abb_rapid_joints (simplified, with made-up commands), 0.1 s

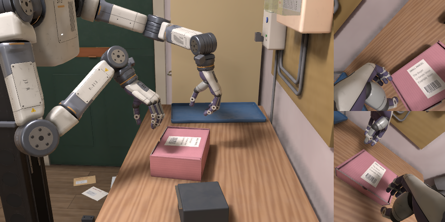R joints 9 16 -43 130 -8 -105 49, 392 -80 934, -7 0 -100, 99 -11 -7, 38, tips 15 20 125, 21 73 126, 4 73 125, -12 74 122, -28 76 109. L joints 69 22 -82 79 65 -82 50, 557 63 935, -50 6 -87, -86 11 50, 42, tips 14 -18 124, 21 -75 126, 4 -76 125, -13 -76 122, -28 -78 109. Torso joints 796. Base. Camera 569 -1084 1331, -11 94 -34, 99 10 -2
T_ROB_R: MoveAbsJ [9.1,16.2,-43.4,130.4,-8.2,-104.9,49.1], v10, fine, tool0;
T_ROB_R: g_MoveTo 37.8;
T_ROB_R: Set_thumb [14.6,20.4,124.5];
T_ROB_R: Set_index [21.3,73.2,125.6];
T_ROB_R: Set_middle [4.0,73.4,125.5];
T_ROB_R: Set_ring [-12.3,74.0,121.7];
T_ROB_R: Set_little [-27.6,76.1,109.3];
T_ROB_L: MoveAbsJ [69.0,21.6,-81.9,78.8,65.5,-81.9,49.9], v10, fine, tool0;
T_ROB_L: g_MoveTo 42.4;
T_ROB_L: Set_thumb [14.4,-18.1,124.3];
T_ROB_L: Set_index [21.2,-75.5,125.8];
T_ROB_L: Set_middle [3.7,-75.6,125.5];
T_ROB_L: Set_ring [-12.8,-76.3,121.7];
T_ROB_L: Set_little [-27.6,-78.5,109.0];
Set_torso [796.0];
Set_base [0.0,0.0,0.0];

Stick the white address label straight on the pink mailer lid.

T_ROB_R: MoveAbsJ [9.0,18.2,-41.6,134.7,-6.0,-108.2,48.3], v200, fine, tool0;
T_ROB_R: g_MoveTo 46.0;
T_ROB_R: Set_thumb [14.7,16.2,124.5];
T_ROB_R: Set_index [21.3,77.2,125.6];
T_ROB_R: Set_middle [4.0,77.5,125.5];
T_ROB_R: Set_ring [-12.3,78.1,121.7];
T_ROB_R: Set_little [-27.6,80.2,109.3];
T_ROB_L: MoveAbsJ [70.1,27.2,-82.1,84.6,65.5,-81.4,50.3], v300, fine, tool0;
T_ROB_L: g_MoveTo 51.7;
T_ROB_L: Set_thumb [15.4,-13.1,124.3];
T_ROB_L: Set_index [21.2,-80.5,125.8];
T_ROB_L: Set_middle [3.7,-80.6,125.5];
T_ROB_L: Set_ring [-12.8,-80.3,121.7];
T_ROB_L: Set_little [-27.7,-81.6,109.0];
Set_base [-0.2,-0.1,0.0];
